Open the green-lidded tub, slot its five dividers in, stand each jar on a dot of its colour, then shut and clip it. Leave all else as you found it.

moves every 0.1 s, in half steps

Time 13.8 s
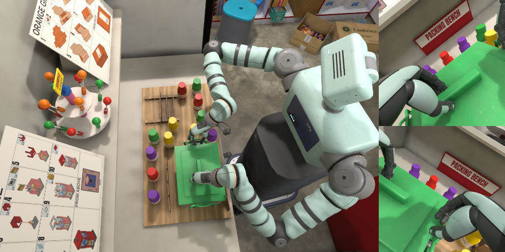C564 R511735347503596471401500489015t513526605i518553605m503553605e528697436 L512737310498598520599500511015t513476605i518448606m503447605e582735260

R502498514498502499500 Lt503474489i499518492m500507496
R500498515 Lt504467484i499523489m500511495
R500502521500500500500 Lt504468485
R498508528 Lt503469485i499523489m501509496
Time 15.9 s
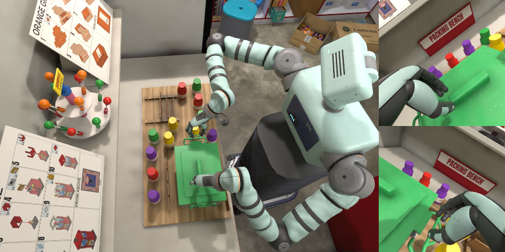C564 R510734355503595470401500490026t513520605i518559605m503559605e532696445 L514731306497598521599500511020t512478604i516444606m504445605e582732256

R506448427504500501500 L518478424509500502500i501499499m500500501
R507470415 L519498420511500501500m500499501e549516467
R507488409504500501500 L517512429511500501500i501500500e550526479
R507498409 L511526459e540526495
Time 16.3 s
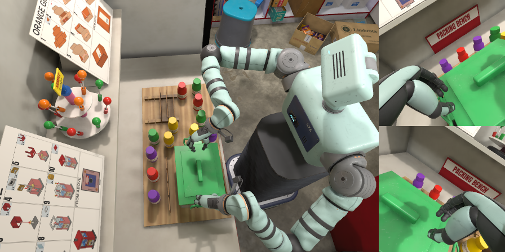C564 R511727336503596473401500490026t513520605i518559605m503559605e524692425 L517730290496596529599501510021t512478604i517444605m504444605e592734249

R506502413502500501500 L505534488e525524507
R507516421502500501500 L502522501e511516509
R506530432502498501500
R503536460
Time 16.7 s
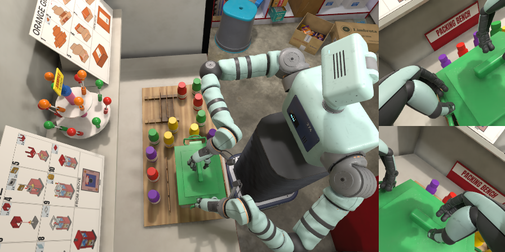C564 R512732317503597477401500489026t513520605i518559605m503559605e523693405 L517735288496595529599501510021t512478604i518444606m504444605e596737250

R502538487
R502522501
R502506506
hold
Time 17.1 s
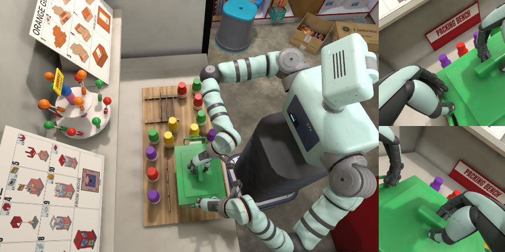C564 R512737316503597476401500489026t513520605i518559605m503559605e524697404 L517735288496596529599501511021t512478604i518444606m504444605e595737250

hold
hold
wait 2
R501496504
hold
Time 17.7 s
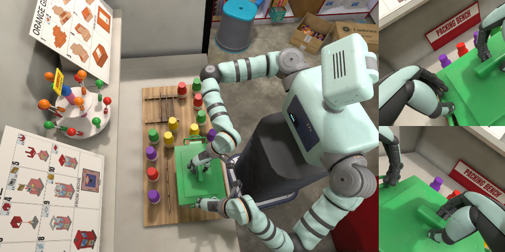C564 R512737317503597476401500489026t513520605i518559605m503559605e524697404 L517735288496596529599501511021t512478604i518444606m504444605e595737250

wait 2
Rt500507500i500495500m500495500
hold
Ri500495500m500495500
Rt500504500i500494500m500495500
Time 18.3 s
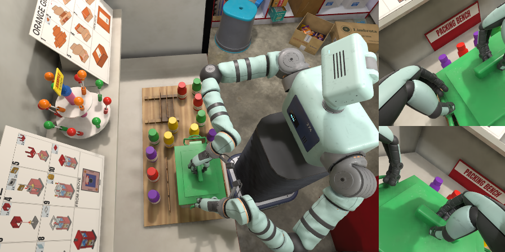C564 R512737317503597476401500489017t513525605i518555605m504555605e524697404 L517735288496596529599501511021t512478604i518444606m504444605e595737250

Rt500501499i500494500m500495500
Rt501508497i500495498m500498499 L502496501
Rt502521492i499489495m500495497 L503496495
Rt504532485i499482491m500492495 L503496489
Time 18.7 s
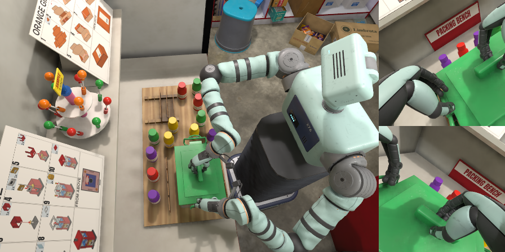C564 R512737317503597476401500489014t513526604i518552605m503552605e524697404 L517735287496596529599501511021t512478604i518444606m504444605e596737249

Rt504533484i499480491m500490495 L505498488
L505500488
L503502482m499500500
L504506472
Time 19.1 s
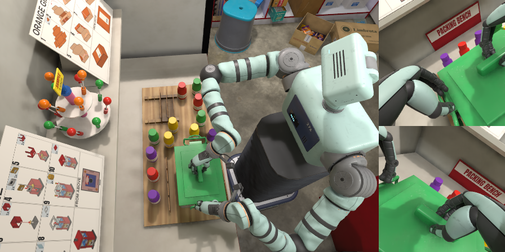C564 R512737316503597476401500489012t514528604i520552605m503552605e524697404 L518735285496595530600501510021t512478604i518444606m505444605e597737248

L505514465499498498500
L504518472
L504522476
L503522482
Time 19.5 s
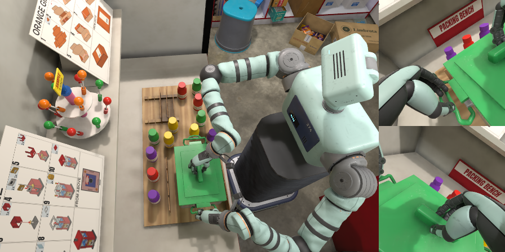C564 R512737316503597476401500489012t513528604i520552605m503552605e524697404 L518740278497595530599500510021t512478604i518444606m503444605e602739247

L504514493
hold
L502496501
hold
hold
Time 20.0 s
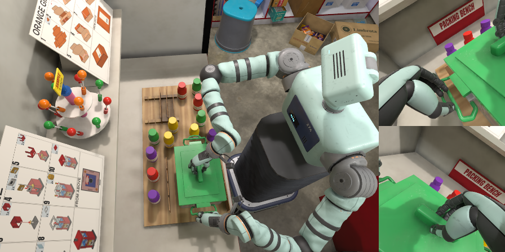C564 R512737316503597476401500489012t513528604i520552605m503552605e524697404 L519742276497595530599500511021t512478604i518444606m503444605e603740247

hold
L501496504
hold
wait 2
Ri497479490 L501480504t501505500i500495500m500494500e488496501
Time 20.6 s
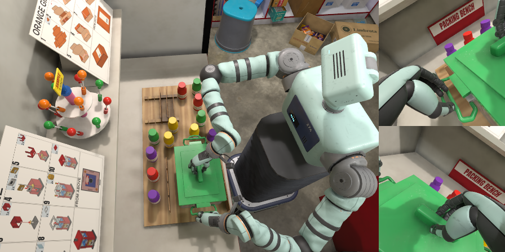C564 R512737316503597476401500489012t513528604i520552605m503552605e524697404 L519742277497595530599500511021t512478604i518444606m503444605e603740247

L500464508500498500500t501511500i500489500m500489500e479488498
L497470518500492500500t500515500i500484500m500485500
R501496504t505531485i502480491m502489495 L491482527498488501500t500512500
L492494529498488501500
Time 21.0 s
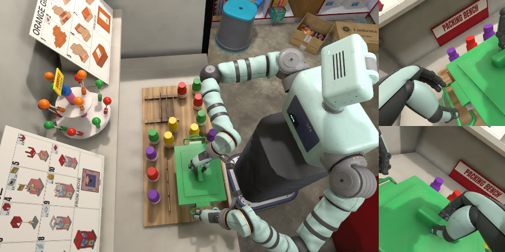C564 R512737316503597476401500489012t511528604i514552605m502553605e524697404 L518737279496596529599500515045t513489605i518431606m503431606e599738247

L493504525500488500500
L497514518
L500520508500498500500
L501522504
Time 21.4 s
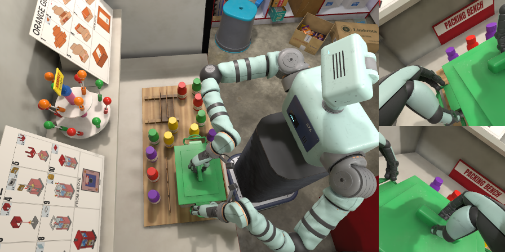C564 R512737316503597476401500489012t512528604i514552605m504553605e524697404 L516740283494596529598500521054t513494604i518427606m503428605e598739250

L501518502
L502510501
hold
Lm500499500
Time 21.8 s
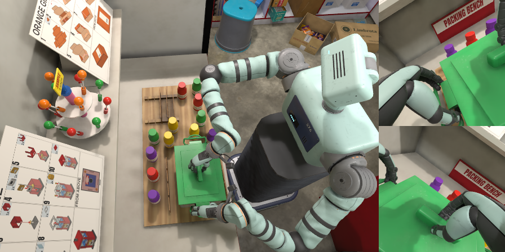C564 R512737316503597476401500489012t512528604i514552605m504553605e524697404 L516743283494596529598500521054t513494604i518427606m503428605e599741251

hold
Lt500497500i500501500m500503500
Lt500496500i500504500
hold
Lt500497500i500501500m500501500
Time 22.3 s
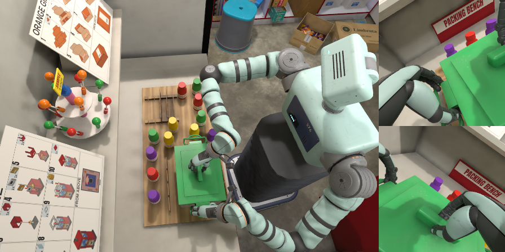C564 R512737316503597476401500489012t512528604i514552605m504552605e524697404 L516743283494596529598500521049t513491604i518429606m503430605e599741251

L503502503t500490499i500505499m500503499
L503508503t501485498i500508499m500504499
L502508501t501489499
L501506502i500508500m500504500
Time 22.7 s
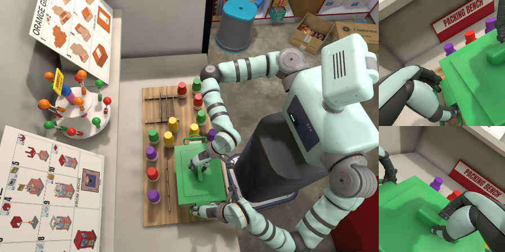C564 R512737317502597476401500489012t512528604i514552605m504553605e524697404 L516744283494596529598500521041t513486604i518430605m503434605e600742251

L501508502t500495500i500506500
Lt500497500i499504500m500501500
Lt499498500i499503500m500499500
Lt499499500m500498500
Lt499500500i500502500
L501508502m500498501
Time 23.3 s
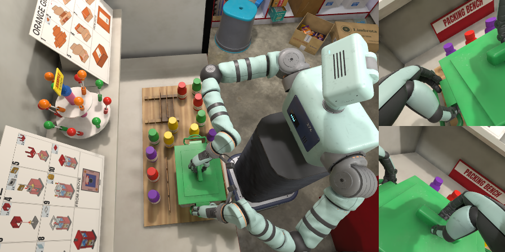C564 R512737317503597476401500489012t512528604i514552605m504553605e524698404 L516744283494596529598500521041t514486604i518430605m504435605e600741251

R501492502 L501512502t499501501
R501488502t504530485i503479490m500490495 Li500501500
R501484502
R501486502 L501514504
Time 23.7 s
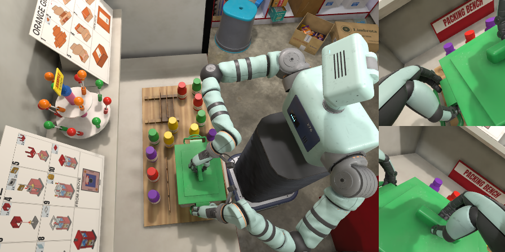C564 R512735316503597476401500489012t512528604i514552605m504552604e524697404 L516744283494596529598499521042t514486604i518430605m504434605e600741251

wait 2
L501514504
hold
R500492506500502500500t504528486i502480491m500491496 L501512504
R499468517500504500500t503525489i503482493m500492497 L501496502t499500500i500501500
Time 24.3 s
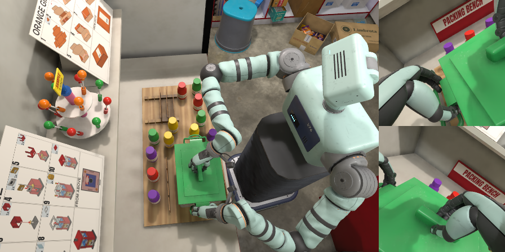C564 R512734317502597476401500490012t513527604i522551605m504552604e524696404 L516744283495596529598499521042t514486604i518430605m504434605e600741251

R497444532500508500500t501523491i499486495m500493497 L502480501t500501500i500499500
R493450562500516500500t500522491i494492497 L502468499t500502500i500498500m500498500
R490470590500524500500t503521492 L503466497t500505500i500496500m500495500
R490484603500526500500t504519493i499490496 L506468498i500499500m500496500
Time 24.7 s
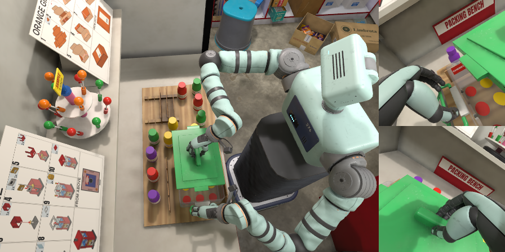C564 R510726329499597475400500501013t510528604i518552605m504554605e523688414 L516740282494596529598500521046t514488604i518428605m504431606e598739249

R488494605502526499500t504518494m500492497 L504470499t499504500i500501500
R486498606502528499500 L502482499
R484498604502528499500t504518494i499491497m500493497
R486498604502528499500
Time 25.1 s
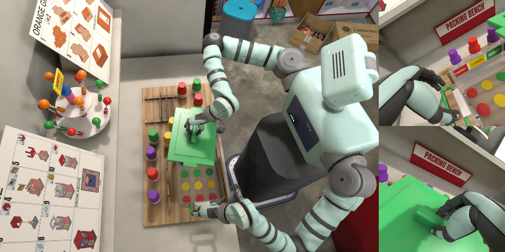C564 R506725355494597476403500524013t512527604i519552605m503554605e526683432 L516736282494596529598500521050t513492604i518429605m504429606e597737248

R486498606502528499500
R488498605502528499500t503517494
R488498603500528500500m500494498
R486500604500528500500
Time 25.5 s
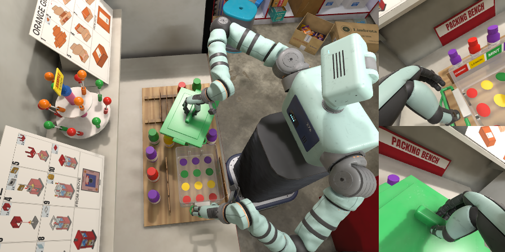C564 R503725378489597477410500544013t512527604i519552605m503553605e534679450 L516736282494596529598500521050t513492604i518429605m504429606e597737248

R486498604502528499500
R486496604502528499500
R487498601502528499500 L502496499
R487498601502528499500
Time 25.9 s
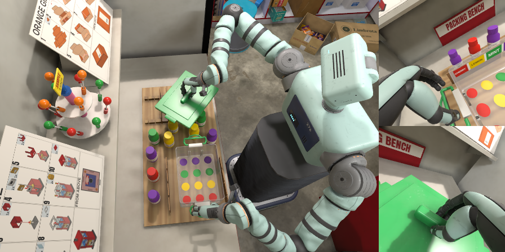C564 R499725401485597481422500562013t512527604i519552605m503554605e546675464 L516736282494596529598500521050t513492604i518429605m504429606e597737248

R485496602502528499500
R487496601502528501500
R489496601501526502500
R487496601500528500500
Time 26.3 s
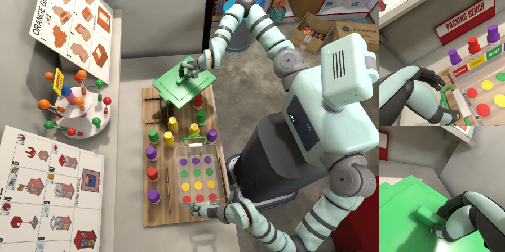C564 R496725424481597484436500577013t512527604i519552605m503554605e559671473 L516736282494596529598500521050t513492604i518429605m504429606e597737248

R487496599502528499500
R487496599502526499500
R487496599500526500500
R487496599501528502500
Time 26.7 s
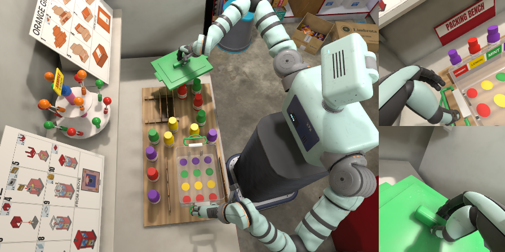C564 R492725444479597488451501587013t512527604i519552605m503553605e569667477 L516736282494596529598500521050t513492604i518429605m504429606e597737248

R487498599502528501500
R489504599502528499500
R489514594502526499500
R491540577501520502500
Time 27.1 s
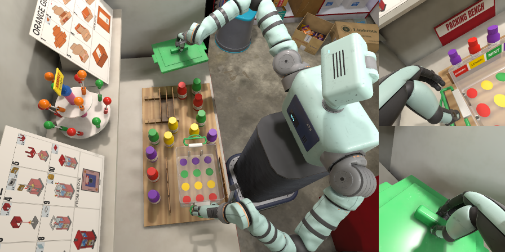C564 R489727467477597493471500596013t512527604i519552605m503553605e572666478 L516736282494596529598500521050t513492604i518429605m504429606e597737248

R493568556501516502500
R498588530
R500598508502502499500
R501600498
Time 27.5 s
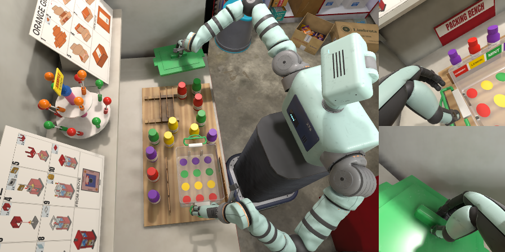C564 R487749476477597495478500598013t513527604i519552605m503553605e567673478 L516736282494596529598500521050t513492604i518429605m504429606e597737248

R503596495t504517494i498489496
R505578495501500502500
R505556495
R503536495
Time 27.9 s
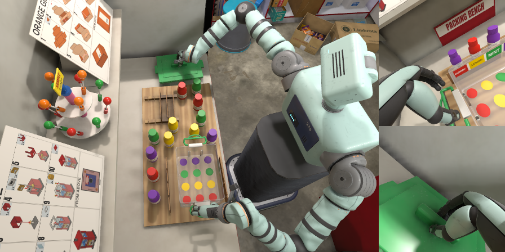C564 R488765475477597495478500598013t514527604i517552605m503552605e562682477 L516736282494596529598500521050t513492604i518429605m504429606e597737248

R503524497
R503510497t501517494e493506496
Re493500496
R502496499
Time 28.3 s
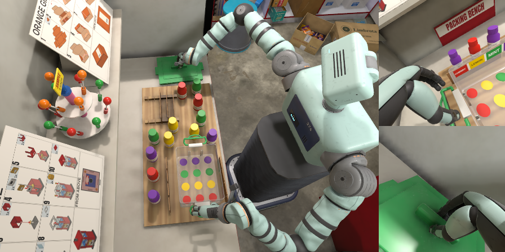C564 R488768475476597495478500598013t514527604i517552605m503552605e561683476 L516736282494596529598500521050t513492604i518429605m504429606e597736248

hold
hold
hold
R503496497 L503498497
R503496495
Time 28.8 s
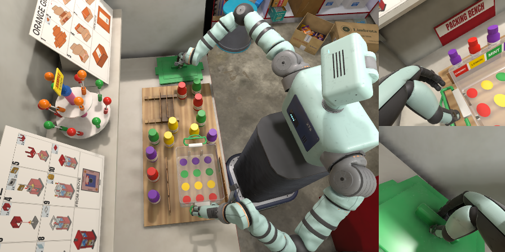C564 R488768475476597495478500598013t514527604i517552605m503552605e561683476 L516736282494596529598500521050t513492604i518429605m504429606e597737247

Rt500517494
L501498498
hold
hold
Rt500508498i500494499m500497499 L469486507499504496500t500493501i500506500m500506500
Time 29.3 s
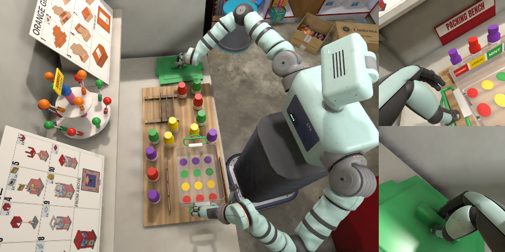C564 R488768475476597495478500598013t513527604i517552605m503552605e561683476 L516736282494596529598500521050t513492604i518429605m504429606e597737247

Rt501500500i500499500m500499500 L434476515495506491500t500488501i500512500m500511500e422464526
R500498500t500499500i500501500m500501500 L416480520495506489500t500488500i500512500m500512500e413458539
Rt500499500i500502500m500502500 L412490521495508489500t500489500i500512500m500513500e419456546
Rt500499500i500503500m500503500 L412496521495508489500t500499500i500501500m500501500e422454549
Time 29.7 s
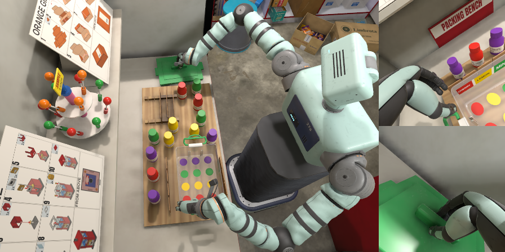C564 R488768475476597495478500598017t513525605i518554605m503554605e561683476 L499733285504597525598492516025t513480605i518442605m504442606e580728255

R504490499t500498500i500503500m500503500 L414502520495508491500t500493498i499505499m500503499
R504460499t500497500 L428524516496508493500t500497500i500504500m500504500
R502428499t500497500 L448550513496504495500t500496500m500505500
R504414499m500501500 L474570505498502499500
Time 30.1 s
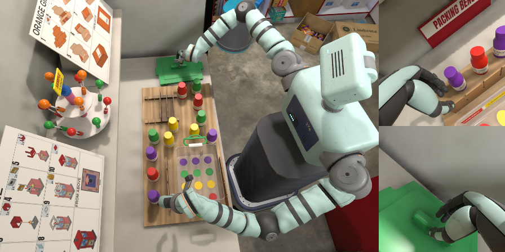C564 R488761475476597495478500598022t513522605i518557605m503557605e563679477 L483740289513597522598484511016t513475604i518447605m504446606e568720265

R503410497 L496576499t500494499i500504499m500503499
R503412497i500501500 L503550497t499499500i500501500m500501500
R501414498m501501500 L502514499
R502414499 Lm500499500
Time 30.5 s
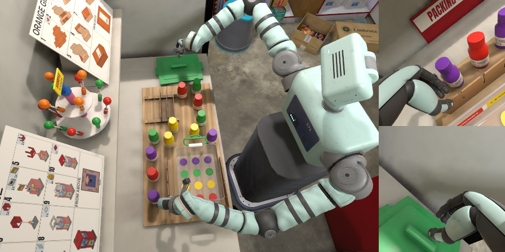C564 R488744475476597495478499598023t513521605i518557605m503557605e569671478 L482751289513597522598485511011t513472604i518449605m504448605e569724267

R502420501 Lt500501500i500499500
R502450499
R501482498
hold
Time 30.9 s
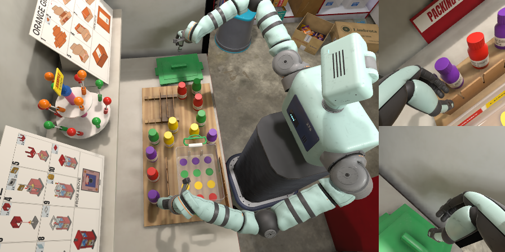C564 R488731475476597495478500598024t513521605i518558605m504558605e571667478 L482751290512597522598485511013t513474604i518448605m504447605e569724267

hold
L502518501
L503538503
L505534503
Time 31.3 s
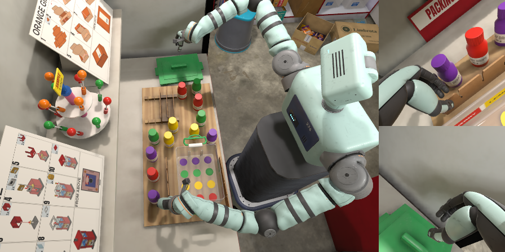C564 R488731475476597495478500598024t513521605i518558605m504558605e571667478 L481755290512597522598485511014t513474604i518447605m504447605e570726267

L504518501
L502506499
hold
hold
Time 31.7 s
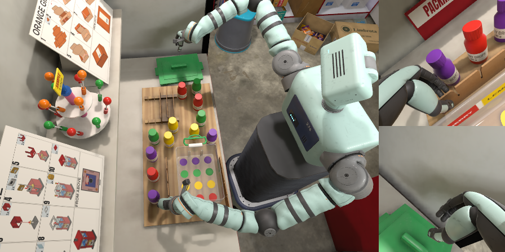C564 R488731475476597495478500598024t513521605i518558605m504558605e571667478 L481758290512597522598485511014t513474604i518447605m504447605e570727268

R508490456498488501500t500504500i500497500m500498500 L504496499500498500500t500498500i500503500m500503500
R513482413498476501500t500503499i500498499m499500500 Lt500496500i500505500m500505500
R513480399499472502500t500507499i500495499m500498500 Lt500496500
R512480397497470503500t499501500i500498500m500497500 Lt500496500i500505500m500505500
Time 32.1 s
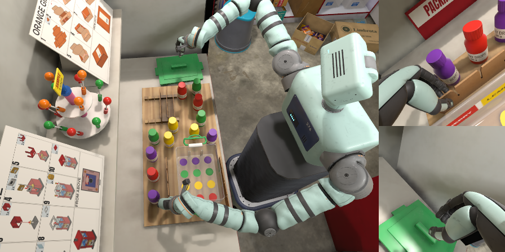C564 R489729460477597491464500593018t513525604i518555605m503557605e571667478 L482758290512597522598485512007t513471604i518451605m504451605e570727268

R513480399496470501500t500503499i500498500m500499500 Lt500496500i500505500m500505500
R513482401496470501500t500499500i500500501m500499500 Lt500496500i500505500m500505500
R513482399494470502500t500502500i500499500 Li500504500m500504500
R513480399496472501500t500506499i500496499m500498499 Lt500496498i499503498m500501499
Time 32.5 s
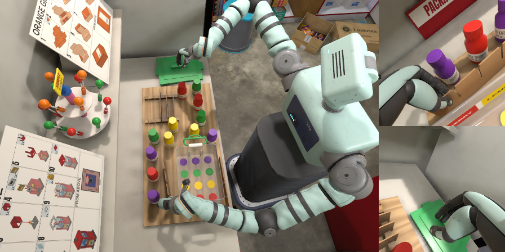C564 R492725437478596483444502583015t513527604i518554605m503555605e567668477 L482758290512597522598485512001t513469605i518455606m504456606e570727268

R513480401497472503500t500498501i501500500m500499500e462508482 Lt501491496i499506497m500501498
R513482401497470503500i500501500 L502494499t501487495i499507496m500502498
R513482399496470501500 L504474499t501489496m500503498
R513482401496472501500t500498500 L504452499
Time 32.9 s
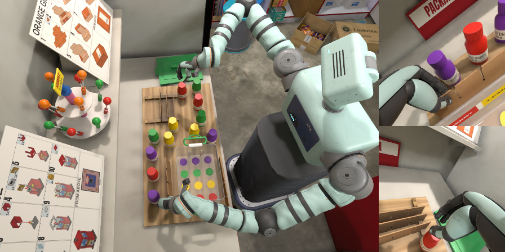C564 R494722415481595477427502568016t513526605i518553605m503554605e558671473 L482756290512597522598485512000t513467604i518456605m504455605e570726268

R513480401496472501500 L502426499
R513482401496470501500 L504408499
R513482401495470504500 L508400500
R513480399495472504500 L515398502499500502500
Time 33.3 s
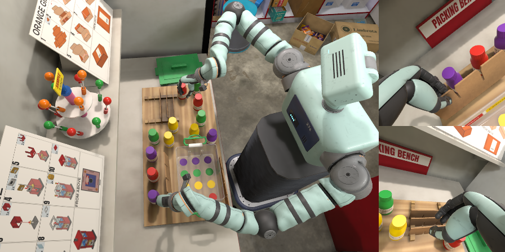C564 R496719395485595472415503553016t513525604i518553605m503554605e547674464 L482740290512597522598485512000t513467604i518456605m503456605e567719266

R513480401496472501500 L527402507499500504500
R513482401496472501500 L540408509500500506500
R513482401497472503500 L563432515498502509500
R513482401497470503500 L583460520499502513500
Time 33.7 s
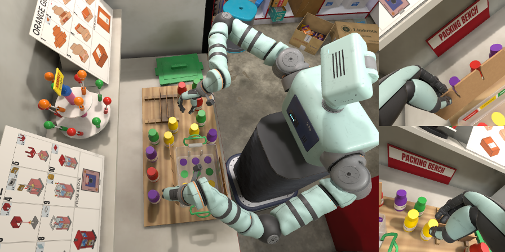C564 R499715373491594467406503533016t513525604i518553605m503554605e536677451 L488720292507598520599490512000t513467604i518456605m503456605e568715261

R513482401497470503500 L592492524500502515500
R513480401497472503500 L588514523499502513500
R511480401496472501500 L554514514e528532490
R511482401494472502500 L518504505
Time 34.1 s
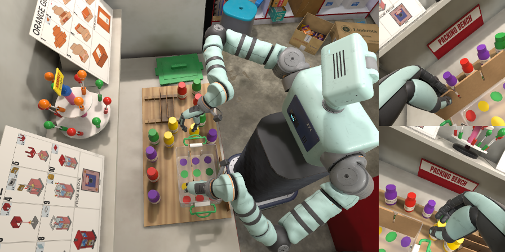C564 R502711347498593464400502508016t513525604i518553605m503554605e527679436 L507719297497598519599501511000t513467604i518456605m503456605e576724255

R510484404495472504500 L503500503
R510484410497472503500
R507488444496482501500
hold
